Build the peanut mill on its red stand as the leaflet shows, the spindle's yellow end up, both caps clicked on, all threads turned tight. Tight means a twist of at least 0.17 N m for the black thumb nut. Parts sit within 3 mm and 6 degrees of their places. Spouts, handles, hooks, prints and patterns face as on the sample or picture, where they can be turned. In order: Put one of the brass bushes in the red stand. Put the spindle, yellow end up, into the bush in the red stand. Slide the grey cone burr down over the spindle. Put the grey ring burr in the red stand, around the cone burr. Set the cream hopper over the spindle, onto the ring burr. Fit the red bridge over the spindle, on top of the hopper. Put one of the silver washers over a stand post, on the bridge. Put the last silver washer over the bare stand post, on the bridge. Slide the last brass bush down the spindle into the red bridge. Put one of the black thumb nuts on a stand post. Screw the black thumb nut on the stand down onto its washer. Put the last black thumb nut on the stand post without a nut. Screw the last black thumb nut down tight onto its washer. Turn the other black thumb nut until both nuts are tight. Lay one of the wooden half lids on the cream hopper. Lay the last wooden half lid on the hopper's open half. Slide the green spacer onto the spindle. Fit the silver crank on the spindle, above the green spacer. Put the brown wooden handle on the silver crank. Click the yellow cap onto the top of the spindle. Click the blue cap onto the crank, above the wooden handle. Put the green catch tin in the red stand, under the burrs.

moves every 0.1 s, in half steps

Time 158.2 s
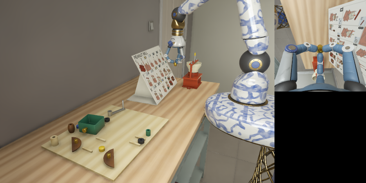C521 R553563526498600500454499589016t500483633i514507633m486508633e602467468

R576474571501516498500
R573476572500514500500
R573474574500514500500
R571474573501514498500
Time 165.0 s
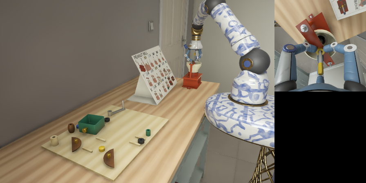C521 R596578590500600502498498600020t500482630i516509631m484510630e593491511

Rt500497501m497502501
Rt500497501m497502501
hold
Rt500497501
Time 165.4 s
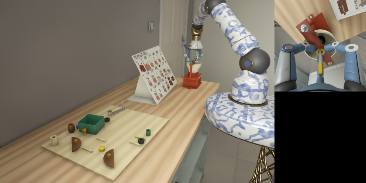C521 R596578590500600502498498600026t500479630i518510631m482511630e593491511

R502492501i499500500
R502480501m498501502
R500460500t500500501i501501500
R500442500i502501501
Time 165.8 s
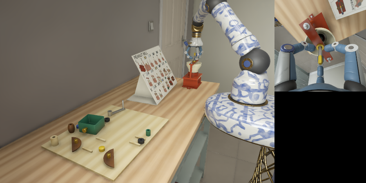C521 R596574590500600502498498600028t500477631i518511631m481512632e594489510

R501436498t500500501
R500438500i502501501
R500456500t500499501m499500500
R500472500
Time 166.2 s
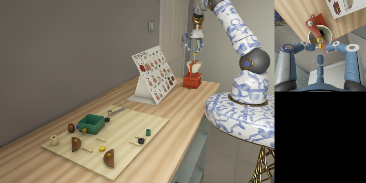C521 R596560590500600502498498600031t500477632i520512632m480512632e595487508

hold
R500496500
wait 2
Rm500500501
Rt500493506i506503506m494503506
Rt500480513i522512515m479512515
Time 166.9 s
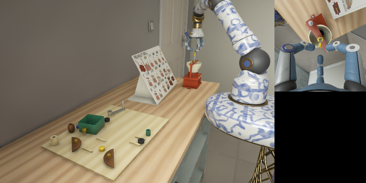C521 R596559590500600501498499600034t500475634i521513634m478513634e596487508

Rt500460515i536521515m464520515
Rt500455508i542524507m459524507
Rt500464501i528516500m472516500
Rt500480497i516509497m484510497
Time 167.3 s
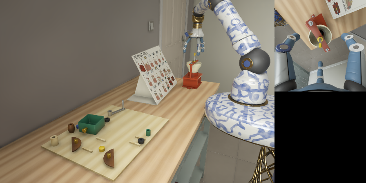C521 R596559590500600501498499600132t500426648i565537648m436537648e596487508

Rt500492498m493504498
hold
hold
R493502491500502500500t500506500i498499500m502499500
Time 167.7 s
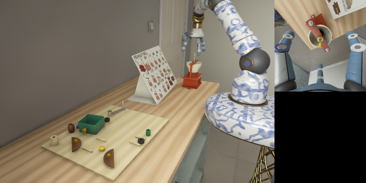C521 R596559590500600501498499600142t500418646i570541647m429541647e596487508

R486504480t500513500i493496500m507496500
R476506461500504500500t500512500i490494500m510494500e483480466
R465508444500506500500t500509500i490494500m510494500
R451510426500506500500t500506500i491495500m509494500
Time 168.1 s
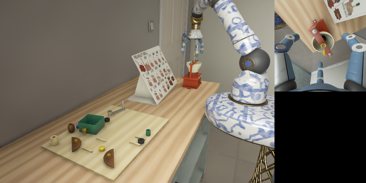C521 R591561582500600502501498600122t500432647i560535647m440535647e593482500

R445512413500508500500t500504500i490495500m510494500
R442514410497508501500t500504500i490494500m510495500
R441516407497508501500t500506500i491494500m510495500
R442514408498508499500t500507500i490494500m510494500
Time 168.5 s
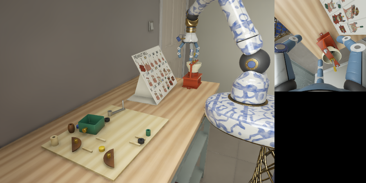C521 R578564562499600502508498600100t500438647i549528647m451528647e592474485

R442514408498508499500t500508500i490494500m510494500
R442514408498508499500t500508500i490494500m510494500
R442514408497508501500t500508500i490494500m510494500
R442514408497508501500t500508500i489494500m511494500
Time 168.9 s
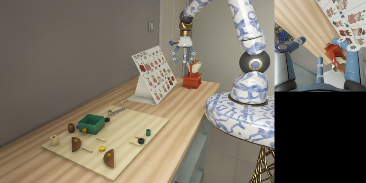C521 R567567545500600502513498599078t500447647i538522647m462522647e595470473

R442516408498508499500t500509500i489494500m511494500
R442516408498508499500t500512500i489494500m511494500
R444514409497508501500t500512500i495497500m505497500
R447514408499508502500t500512500i495497500m505497500
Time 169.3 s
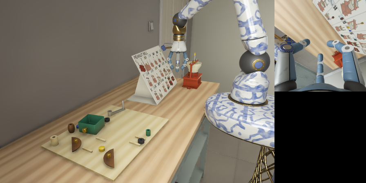C521 R552570522500600501520499598048t500462647i525514647m475515647e598468466

R448514406500506500500t500513500
R448516404498506499500t500507498i488493496m511493496
R448516404497508501500t500502500i499499500m501499500
R450516405497508501500t500504499i497498499m503498499
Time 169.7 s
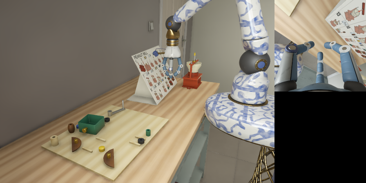C521 R542574503501600501524499597031t500473646i518510645m481511645e597467461

R449516406499508502500t500502500i504503501m496502501e481506470
R450516405499508502500
R453516403498508499500t500500501
R453516403498508499500
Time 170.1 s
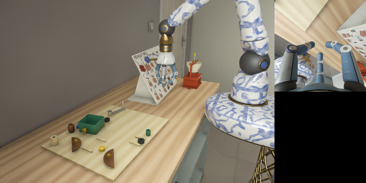C521 R530578479501600501531499595034t500474646i521513646m478512646e593469454

R453520403499508502500
R455520402499506502500
R457518403497506501500
R457520403497508501500
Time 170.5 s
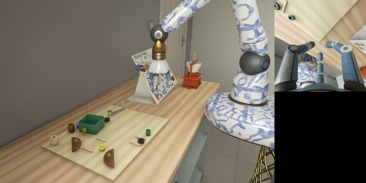C521 R520582457501600501536499593035t500475647i522513646m478512646e586472446

R457522403499508502500
R456524405499508502500
R457526403499508502500
R458530406497508501500
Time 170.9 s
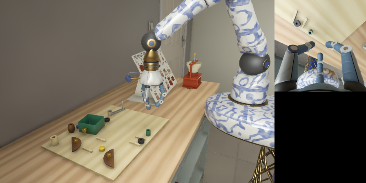C521 R510588436500600501542499591035t500475647i522513646m478512646e578479436

R460532408497508501500
R464536414500508500500
R468540426499508502500
R478542451
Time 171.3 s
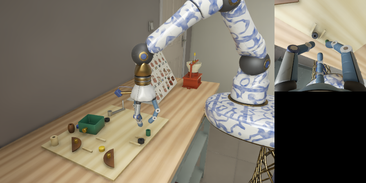C521 R503595418501600501547499588035t500475647i522513646m478512646e570488426

R488540474499504502500
R495532492
R498522499
R499512502
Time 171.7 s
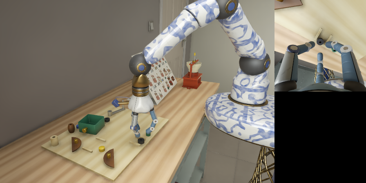C521 R500603413500600501550499587035t500475647i522513646m478512646e566493423

hold
hold
hold
R500500500
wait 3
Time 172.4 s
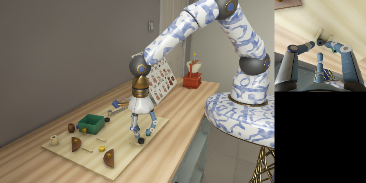C521 R500604413500600500550500587035t500475647i522513646m478512646e566493423

R502500501498496499500
R502500501498492499500
R499502502500486500500
R500504500500480500500
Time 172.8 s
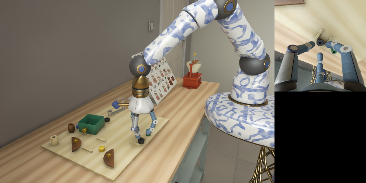C521 R500604413500600500542500591035t500475647i522513646m478512646e566493424

R500506500499474497500
R500506500499470497500
R500506500498468499500
R500506500496468499500
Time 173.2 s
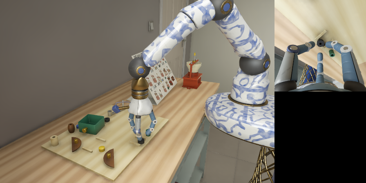C521 R500606413502600499523501597035t500475647i522513646m478512646e564494426

R499504502496472499500
R499504502498476499500
R500506500498480499500
R501512498498484499500
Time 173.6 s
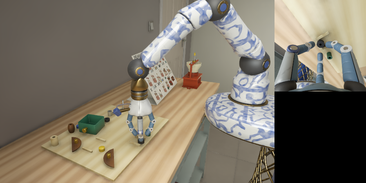C521 R500607413503600497503503600035t500475647i522513646m478512646e562494428

R500522500
R500528500500498500500
R500522500
R500514500
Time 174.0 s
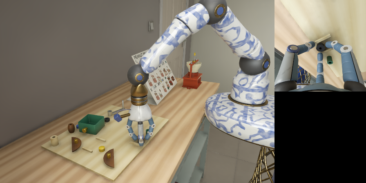C521 R500612413503600497501503600035t500475647i522513646m478512646e560497428

hold
hold
Rt500504499i498499500m502499500
Rt500506499i496497500m504498500
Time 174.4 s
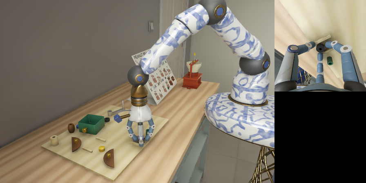C521 R500613413503600497501503600032t500477646i521513646m479512646e560497428

Rt500505500
Rt500503500i496497500m504498500
Rt500508497i489494495m511494495
Rt500518491i478488487m522488487
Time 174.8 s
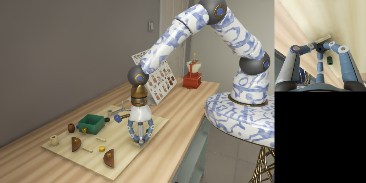C521 R500613413503600497501503600021t500482646i516509646m483509646e560497428

Rt500512495i485491492m515491492
R499492502t500508497i490495496m511494495
R499480502i490495495
R500464500t500509496
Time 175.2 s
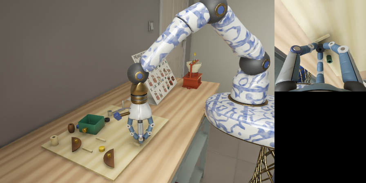C521 R500610413503600497501503600020t500482646i515509646m483509646e561496428

R502454501t500508496i490495495
R502456501
R502470501t500507497i492496496m510494495
R500484500
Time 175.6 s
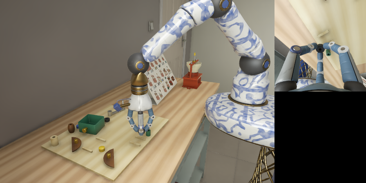C521 R500602413503600497501503600020t500482646i516509646m483509646e564492429

Ri491495496
hold
hold
R501490503500498500500
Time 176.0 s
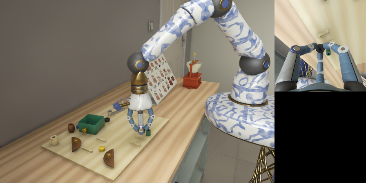C521 R500601413503600497501503600020t500482646i516509646m483509646e564492429

R505480510500494500500
R510468529500488500500i490495495m511494495
R518458549500484500500t500508497
R527454570500478500500
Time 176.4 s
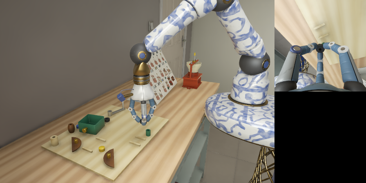C521 R502595419503600497493503600020t500482646i516509646m483509646e568487433

R534454585502474501500t500509496i489494494m512493494
R538458593502474501500
R537462595500474500500t500508496i489495495
R538464599501472498500i490495495
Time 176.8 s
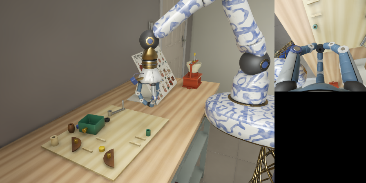C521 R510586439502600498473502596020t500483646i515509645m483509646e577477444

R540468600503474499500
R540470598502474501500
R543470597500474500500t500509496i489494494m513493493
R543472597501476498500
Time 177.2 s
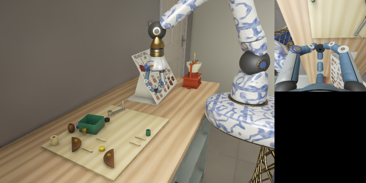C521 R520578463501600499452502588020t500483646i515509645m483509646e587471454

R543476597503476499500
R544476600503476499500i488494494m514492493
R547476598501476498500t500510496
R547478597501476498500t500510495
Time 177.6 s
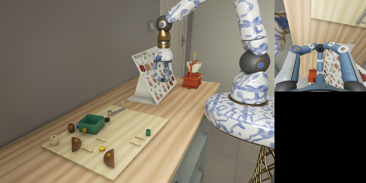C521 R530573485502600499437502577020t500483646i515509645m484509646e595468460

R547478597503476499500
R548480595502476501500
R551480594500476500500
R554482595501476498500
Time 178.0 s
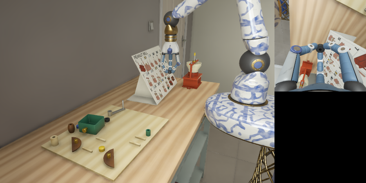C521 R542568506501600500424501564020t500483645i515509645m483509646e600467464

R553482592503476499500i487493493m515492492
R553482592503476499500
R557482594503476499500
R558484592502476501500
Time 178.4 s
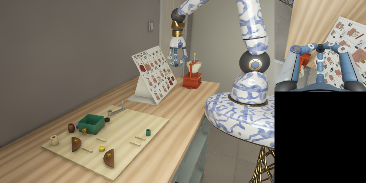C521 R554564527501600501413501549020t500483645i515509645m484510646e601467469

R558484590502476501500
R560486591503476499500
R560486591503474499500
R561488589501474498500
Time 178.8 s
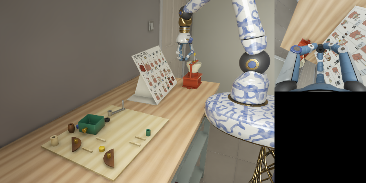C521 R567561547501600501405500532020t500483645i515509645m484510646e601469476

R563490590501474498500
R563494590503474499500e487518546
R562496587502474501500
R556504579503474499500
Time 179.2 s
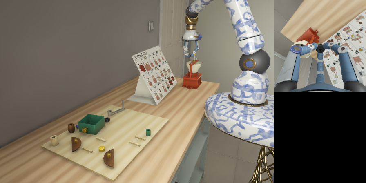C521 R581560566501600502401500513020t500483645i515509645m484510646e598473487

R548512567503478499500
R532522546503484499500
R518532526502488501500
R507530509
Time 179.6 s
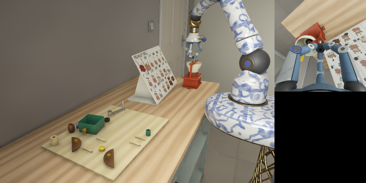C521 R588566575500600502400500501020t500483645i515509645m484510646e598478496

R501522503
R500512500
hold
Ri486494493m515491491
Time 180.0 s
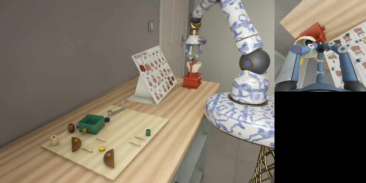C521 R588568575500600503400500501020t500483645i515509645m484510646e598478497

hold
hold
R501502496503500499500t500511495i486493493m516491492
R503504493503500497500m516490491
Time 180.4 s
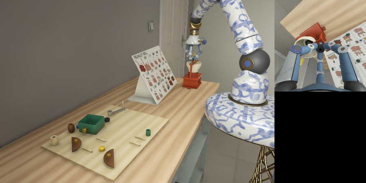C521 R588568575501600504400501501020t500483645i515509645m484509645e598478496

R500504496i485493492
R497504503i486493493
R498506506
R499506504
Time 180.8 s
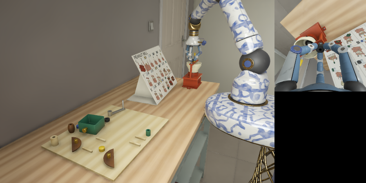C521 R588569575502600504400502501020t500483645i515509645m483509645e598478496

R500508500m516491491
R501512498
hold
hold
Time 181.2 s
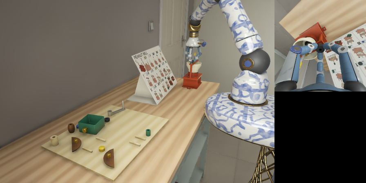C521 R588571575502600504400502501020t500483645i515509645m483509645e597478497

Ri487493493m516492492
hold
R500500500500506500500
R500502500501542503500
R498502499500582504500
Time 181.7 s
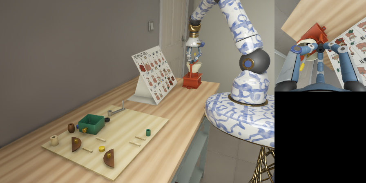C521 R588571575501600504403500523020t500483645i515509645m484510646e597479497

R498502499500598504500t499510496i487494494m515491492
R498504499500602504500
R498504499500604504500e470510495
R498504499500602504500t499509496i488495494m514491493
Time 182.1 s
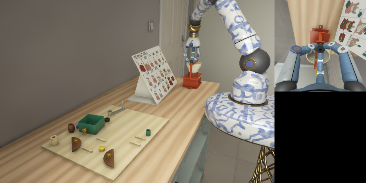C521 R588571575501600504446498584020t500484645i515509646m484510646e592480496

R498504499501602503500t499508496m513492493
R498504499500602504500t499507497i489495495m512492494
R499504502500602504500t499507497
R499504502500594504500t499505498i492496497m509494496
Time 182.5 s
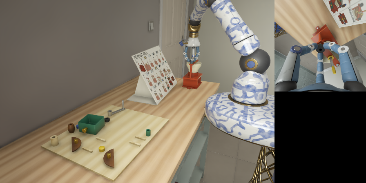C521 R587571575501600503519496598020t500484645i515509646m484510646e586482496

R500504500501560503500t500502499i497499499m503498499
R500504500t500499500i500501500m499500500
Rt500499500i501501500m499500500
Rt500498500m498501500
